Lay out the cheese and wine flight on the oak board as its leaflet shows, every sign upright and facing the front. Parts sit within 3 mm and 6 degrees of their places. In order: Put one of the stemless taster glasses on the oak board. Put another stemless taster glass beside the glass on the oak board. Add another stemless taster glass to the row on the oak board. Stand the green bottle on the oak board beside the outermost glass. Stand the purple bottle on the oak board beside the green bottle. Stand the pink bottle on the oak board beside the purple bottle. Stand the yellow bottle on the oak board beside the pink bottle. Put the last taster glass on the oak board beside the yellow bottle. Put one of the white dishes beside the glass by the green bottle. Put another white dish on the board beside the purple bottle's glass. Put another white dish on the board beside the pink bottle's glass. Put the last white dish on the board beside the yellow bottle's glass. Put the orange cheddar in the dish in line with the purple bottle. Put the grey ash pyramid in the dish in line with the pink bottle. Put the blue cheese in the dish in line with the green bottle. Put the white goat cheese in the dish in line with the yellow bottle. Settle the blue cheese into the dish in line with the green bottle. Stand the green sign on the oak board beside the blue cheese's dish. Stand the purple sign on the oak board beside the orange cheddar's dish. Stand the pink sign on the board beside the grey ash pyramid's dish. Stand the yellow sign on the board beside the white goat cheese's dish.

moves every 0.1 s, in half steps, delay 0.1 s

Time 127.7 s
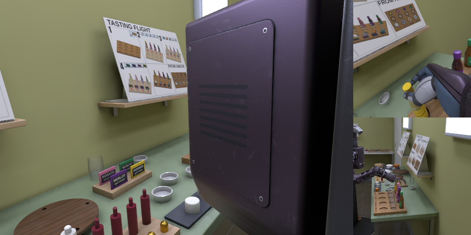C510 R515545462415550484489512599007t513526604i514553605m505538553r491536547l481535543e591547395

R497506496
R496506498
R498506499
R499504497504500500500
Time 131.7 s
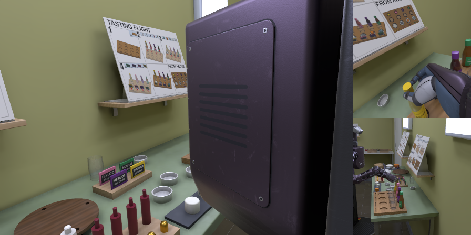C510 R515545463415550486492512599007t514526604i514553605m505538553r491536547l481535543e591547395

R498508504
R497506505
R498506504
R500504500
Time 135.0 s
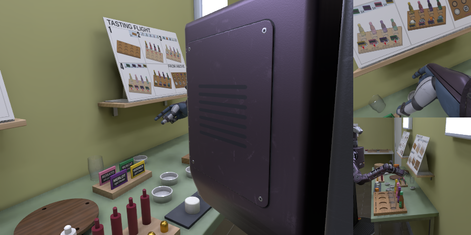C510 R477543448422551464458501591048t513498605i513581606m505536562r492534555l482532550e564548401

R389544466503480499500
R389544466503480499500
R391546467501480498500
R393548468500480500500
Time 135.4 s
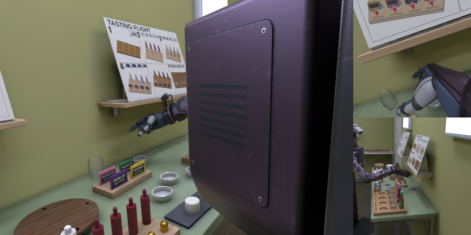C510 R455551442428552454446500584048t513498605i513581606m505536562r492534555l482532550e545548399

R411544473502482501500
R432542479503486499500
R456538485501492498500
R475536487501496498500
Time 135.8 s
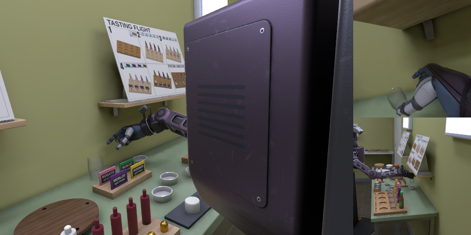C510 R439560437435553446436500577048t513498605i513581606m505536562r492534555l482532550e530543396

R489522490
hold
R501500498500500500500
hold
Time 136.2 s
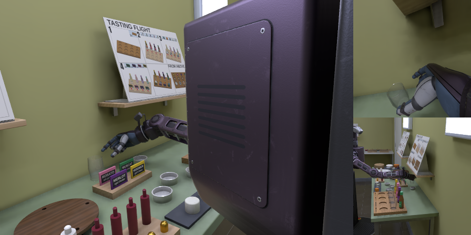C510 R437564436435553445435500576048t513498605i513581606m505536562r492534555l482532550e528543395

hold
hold
hold
R489506490
R482514482
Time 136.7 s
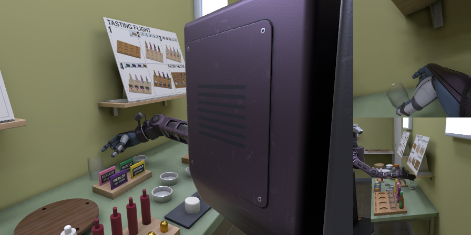C510 R436565436435553445435500576048t513498605i513581606m505536562r492534555l482532550e528543395

R474520476
R474522476
R472522475
R474520476
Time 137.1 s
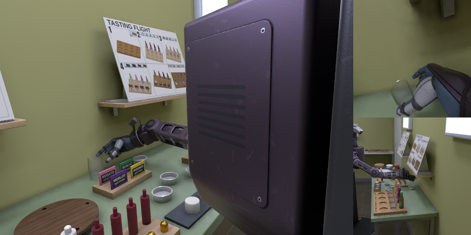C510 R432569431436553445435500576048t513498605i513581606m505536562r492534555l482532550e524544393

R478516477
R482514482e491498495
hold
hold
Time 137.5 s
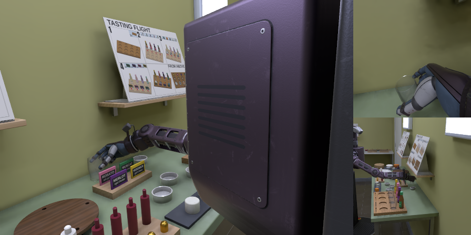C510 R428572428436553445435500576048t513498605i513581606m505536562r492534555l482532550e522544391

R499498497
R499498497
hold
Rt500504500i500497500
hold
Ri500497500
Rt500503500i500497500
Rt500503500
Rt500503500i500497500
Rt500503500i500497500
Rt500503500
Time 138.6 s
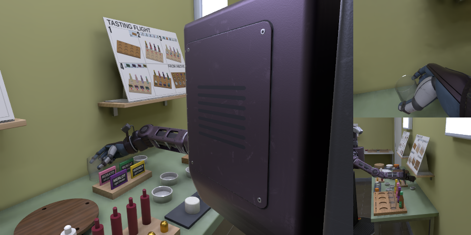C510 R428572428435553445435500576037t513505605i513574606m505536562r492534555l482532550e522544391

Ri500497500
Rt500498500
Ri500497500
hold
Ri500497500
Rt500499500i500497500
hold
Ri500496500
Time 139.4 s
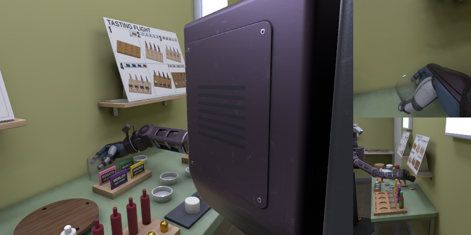C510 R428572428435553445435500576036t513503605i513568606m505536562r492534555l482532550e522544391

Rt500499500i500496500
Ri500496500
Ri500494500
Rt500499500i500494500
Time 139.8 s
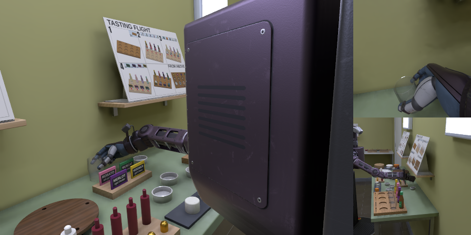C510 R428572428435553445435500576035t513503605i513564606m505536562r492534555l482532550e522544391

Ri500497499
Rt500510500i501492498m500500499r500500499l500501499
Rt500520499i501485496m500500497r500500498l501500498
Rt501525498i502481495
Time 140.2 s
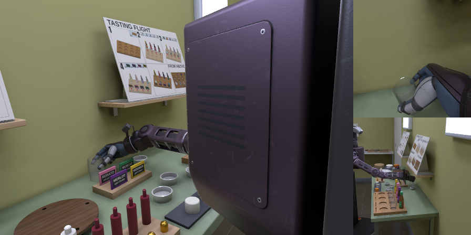C510 R428572428436553445435500576033t513503605i513561605m505536561r492534554l482533549e522544391

Rt501523498m500500497r500500497l501500498
R499496497t501523498i503479494m500500497l501500498
R501486498r500500498
R505468498502502501500m500500497r500500498l500500498
R524444501502508501500r500500498l500500498
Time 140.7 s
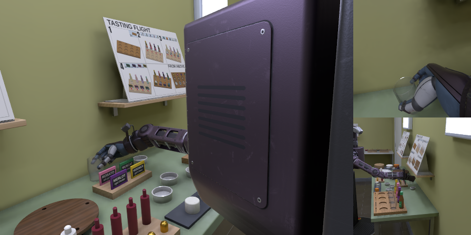C510 R428570428435553445435500576032t512504605i513561605m505536557r492533551l483533546e523544392

R546428503500514500500
R573428506500522500500m500500498r500500498l500501498
R590434508500526500500
R605446509500528500500
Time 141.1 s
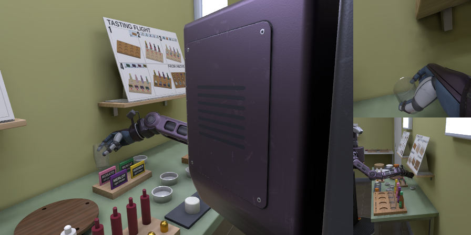C510 R438558430430554453444500583032t512504605i513561605m505536555r492533549l482533544e541550397

R611460511499528502500t502523498m500501499r500501499l500501499
R614476513499526502500
R616484514498526499500
R617488512498524499500
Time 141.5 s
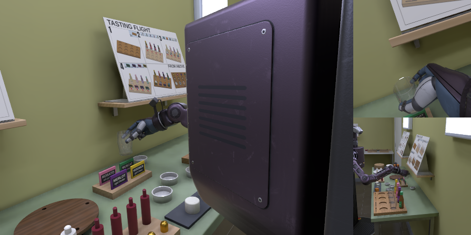C510 R460551433422553467461499592032t512504605i513561605m505537553r492534548l482534543e561555396

R617494512500524500500m500501499r500501499l500501500
R616498514500522500500
R618498515500522500500
R618500515500522500500
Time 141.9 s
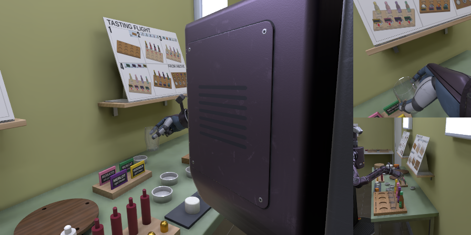C510 R482550436418553480476500597033t512504605i513561605m505538552r492535547l482535543e580557392

R617502517500522500500
R616504519500522500500e600478463
R614508522500522500500
R612514528500522500500
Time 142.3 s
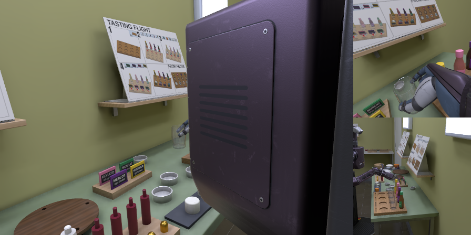C510 R505550440415553493492499600033t512504605i513561605m505538552r492535547l482535543e599553384

R604522535498522499500
R584538543498518499500
R562550545500514500500
R537556537t503523497r499501500
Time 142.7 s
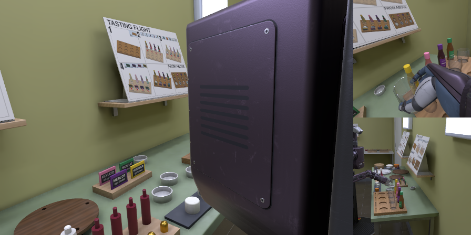C510 R524556448415553504505500600033t512504605i513561605m505538552r492535547l482535543e609550378

R518550522501504498500
R504532509
R500512500500502500500
R498500499500502500500
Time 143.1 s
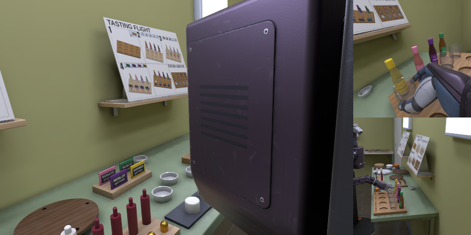C510 R528564452416553506507500600033t514505605i513561605m505538552r491536547l482535543e608552377

hold
hold
hold
R499498497
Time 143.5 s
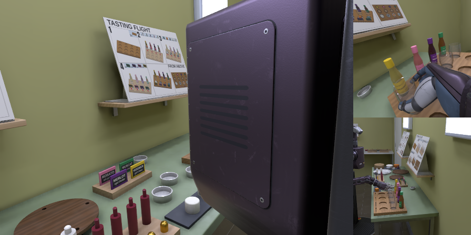C510 R528564452416553507508500600033t514505604i513561605m505538552r491536547l482535543e608552377

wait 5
R497500501
hold
hold
hold
R502500501502500501500
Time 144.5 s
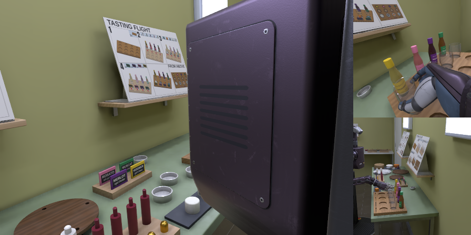C510 R528564452416553507508500600033t514505604i513561605m505538552r491536547l482535543e608552377

R504502505503500499500
R504504505
R502506501t501522498
R498510499
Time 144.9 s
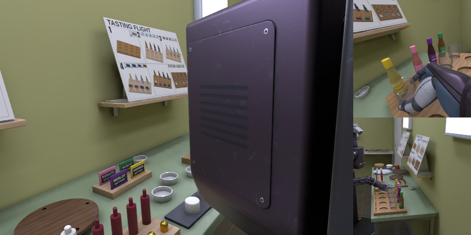C510 R529565453416553507508499600033t514505605i513561605m505538552r491536547l482535543e608552377

R499514497
R498514499
R499514497
hold
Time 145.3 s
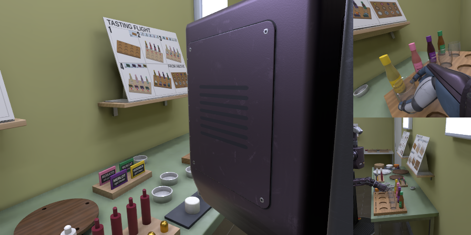C510 R529568453416553507508499600033t514505605i513561605m505538552r491536547l482535543e608553376

R499504497
R498500499
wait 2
Rt500511500i501489498
R498502499t499500500i500499500
Rt500498500i500502500
R501500498t500496500i500504500
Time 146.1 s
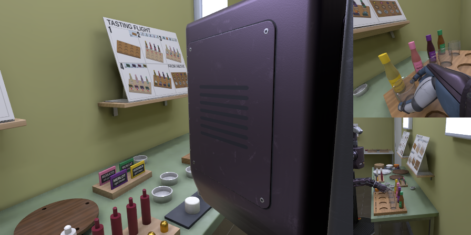C510 R529569453416553507508499600036t514502604i513562605m505538552r491536547l482535543e608553376

R513490496t500491500i500516500m500499502r500500501l500500501
R531478496t499488499i500521499m500498506r500499504l500498504
R546466494t499495500i500515500m500498506r500499503l500499503
R551462492t499502500m500499506r500499505l501498504
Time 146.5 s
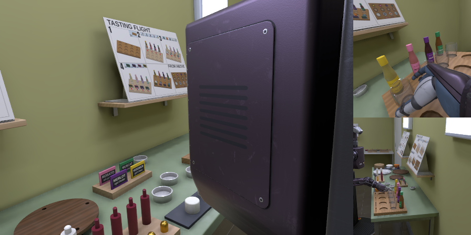C510 R534565453416553507508499600055t513492604i513582605m505536557r491535550l481534546e613549375

R537462485500496496500m500500504r500500503l500500502
R514462471499492488500t500504500i500499500m500500503
R482464451499486479500r500500502l500500501
R458466434499482475500m500500501
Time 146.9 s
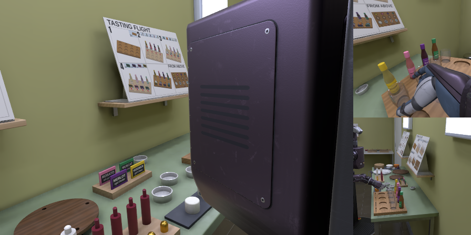C510 R537558446421561502501499600049t513497604i513582605m505536562r491535554l481534548e620539374

R437478425501478471500l501500501
R430494426501478471500l501500501
R428520439501480471500r500499501
R434544453500482473500
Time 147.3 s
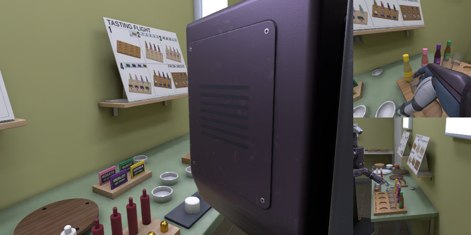C510 R526557433433574494489499599049t513497604i513582605m505536562r491534555l482533549e616539379

R438566468502486474500l500499501
R444576478504490475500
R455568486503494481500
R467550490501496489500
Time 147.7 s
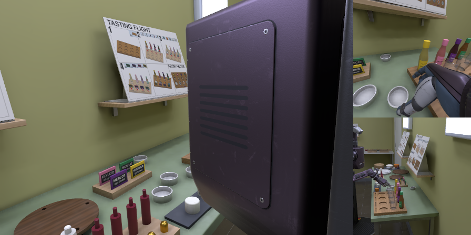C510 R516571429446584490482500598049t513497604i513582605m505536562r491534555l482533550e605550383

R483528494
R493510496501500498500
hold
hold
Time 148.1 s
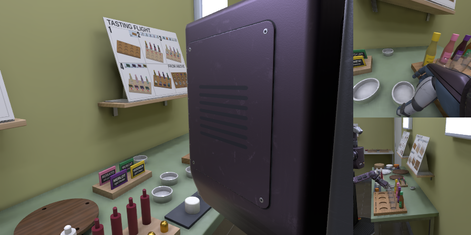C510 R514575428448585490481500598049t513497604i513582605m505536562r491534555l482532550e602552382

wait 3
R491512495
R485522495
R482526495
R484522496
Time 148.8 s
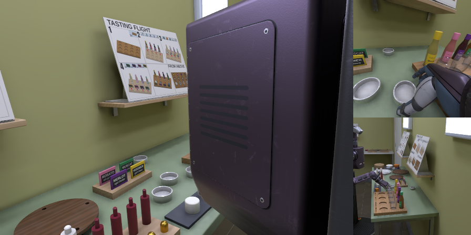C510 R512577428448585490481500598049t513497604i513582605m505536562r491534555l482532550e600555382

hold
R496504498
hold
hold
Rt500505500i500495500
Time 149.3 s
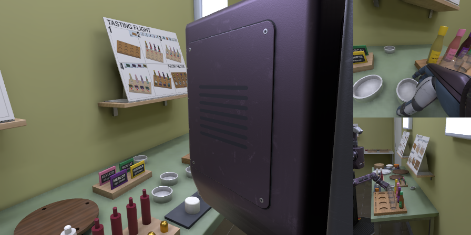C510 R511580427448585490481500598043t513502604i513577605m505536562r491534555l482532550e599556381

hold
Rt500505500i500496500
Rt500505500i500496500
Rt500505500i500496500
Ri500496500
Rt500504500i500496500
Rt500499500i500496500
Rt500503500i500496500
Rt500511500i500489500m500500498r500500498l500501498
Rt501519499i501484499m500500497l501500498
Rt501519498i501483498r500500497
Rt501520498i501482498m500500497l501501498
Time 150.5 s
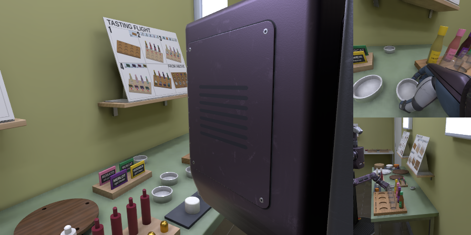C510 R511580427448585490481500598034t513507605i513571606m505536559r491533553l482533548e599556381

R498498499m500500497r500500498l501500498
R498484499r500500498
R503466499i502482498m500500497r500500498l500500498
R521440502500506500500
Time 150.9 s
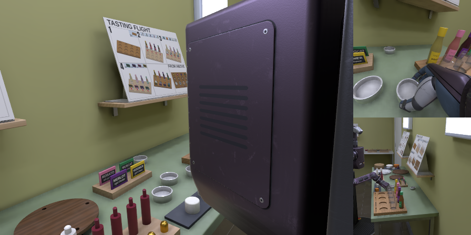C510 R511577427448585490481500598034t513507605i512571605m505536556r492533551l483533546e599555382

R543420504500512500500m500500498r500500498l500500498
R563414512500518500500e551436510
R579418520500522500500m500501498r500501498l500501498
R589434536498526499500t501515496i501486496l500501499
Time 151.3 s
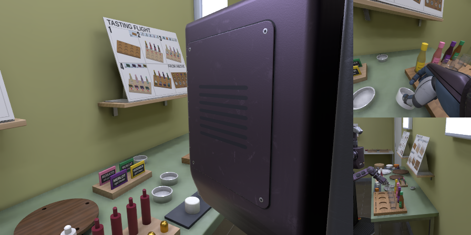C510 R523561430447585496493500600008t514525603i514554604m505537554r492533549l482533544e608544384

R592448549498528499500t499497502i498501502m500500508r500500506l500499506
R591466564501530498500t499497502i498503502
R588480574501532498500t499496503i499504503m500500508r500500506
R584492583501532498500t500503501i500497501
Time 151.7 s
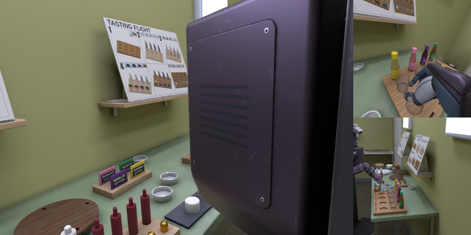C510 R541554442447585506513500599008t513525604i513554605m506536561r492533555l482532549e618532381

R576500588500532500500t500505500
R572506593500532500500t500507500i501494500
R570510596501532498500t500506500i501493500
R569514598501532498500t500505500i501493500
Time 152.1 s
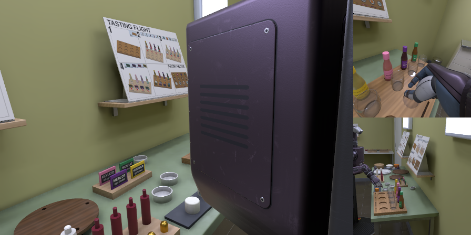C510 R556554461450585517533501594000t513531605i514548606m505537562r492534555l482532550e616532383

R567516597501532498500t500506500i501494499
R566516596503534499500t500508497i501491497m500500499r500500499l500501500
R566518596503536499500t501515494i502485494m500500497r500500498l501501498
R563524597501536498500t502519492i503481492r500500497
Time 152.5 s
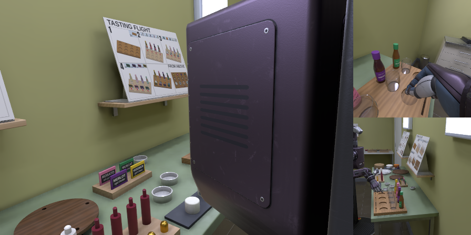C510 R570557480455585528553501585000t513536604i515543606m505537561r492534555l482533549e608536389

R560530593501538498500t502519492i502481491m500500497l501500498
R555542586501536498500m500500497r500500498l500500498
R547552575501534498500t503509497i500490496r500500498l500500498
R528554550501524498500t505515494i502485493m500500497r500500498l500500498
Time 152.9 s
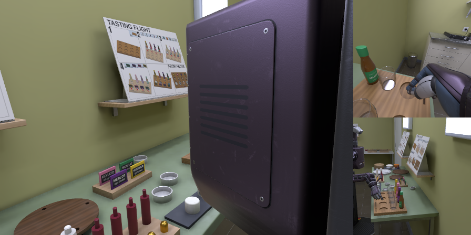C510 R582565498462585537572502570000t508537604i515541605m506537557r492534552l482533547e594537398

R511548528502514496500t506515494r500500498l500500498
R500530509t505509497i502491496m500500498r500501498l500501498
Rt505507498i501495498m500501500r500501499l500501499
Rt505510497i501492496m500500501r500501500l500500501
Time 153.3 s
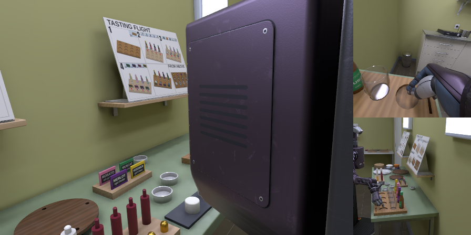C510 R584572502465585540576500565000t509537604i515542605m506537555r492534550l482534545e588538401

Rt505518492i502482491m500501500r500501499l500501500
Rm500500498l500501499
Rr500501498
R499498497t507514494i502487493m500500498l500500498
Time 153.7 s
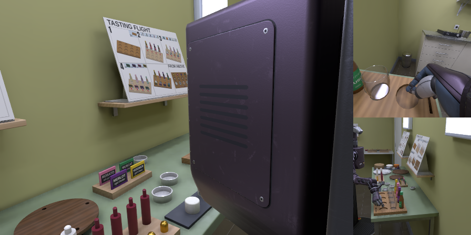C510 R584572502466585540576500565000t507543601i516533602m505538554r492535549l482535544e588538401

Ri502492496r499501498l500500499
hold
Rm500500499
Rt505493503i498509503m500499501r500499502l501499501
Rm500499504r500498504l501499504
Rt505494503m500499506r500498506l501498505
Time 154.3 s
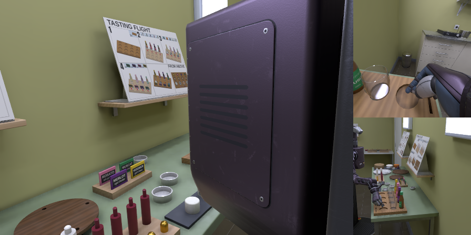C510 R584572502466585540576500565000t507541602i515536602m505537556r491535550l482534545e588538401

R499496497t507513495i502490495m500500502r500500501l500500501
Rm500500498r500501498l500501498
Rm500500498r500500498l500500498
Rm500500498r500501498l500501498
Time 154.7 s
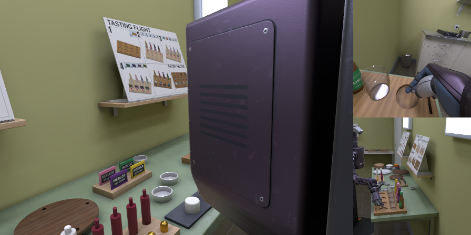C510 R584572502466585540576500565000t507544601i516533601m505538557r491535549l482534544e588538401

Rm500500498r500501498
Rr500501498l500501498
Rt507506498i501497498r500500499l500500499
R499496497t505485504i498517505m500499502r500498502l501499502
Rt503462505i496539506m500500503r500499503l501498504
Rt503458504i495548504m500498505r500499506l500499504
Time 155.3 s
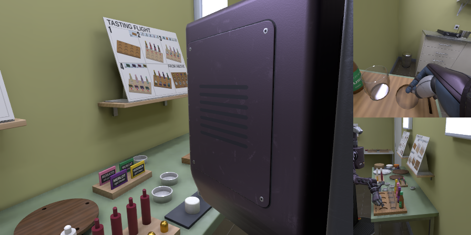C510 R584572502466585540576500565000t507535603i514543605m505538557r491534550l482534545e588538401

R496490494t506462501i498539501m500499505
R493476487500496500500r500500504
R483464471502490501500l500500501
R469460451502482501500l501500501e558504469
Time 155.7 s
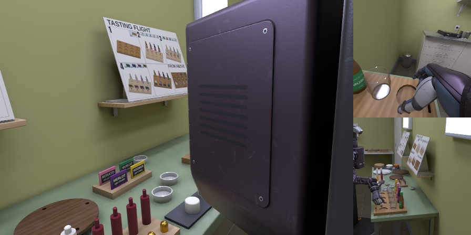C510 R583568500464585539574500567048t513498605i512581606m505537562r492534555l481533548e591538399

R456468428500476500500r500500501l501500501
R447478410500470500500l501500501
R441488400499466502500l500500501
R436494396497464501500
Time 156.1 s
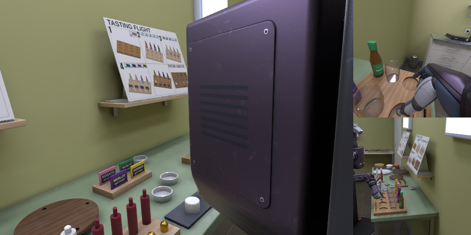C510 R573563484458585533560499580049t513497604i512581606m505537562r492534556l482533549e606539390

R438498397497464501500l500500501
R435500398499462502500
R436502400499462502500e550468463
R434502399497462501500e540470469
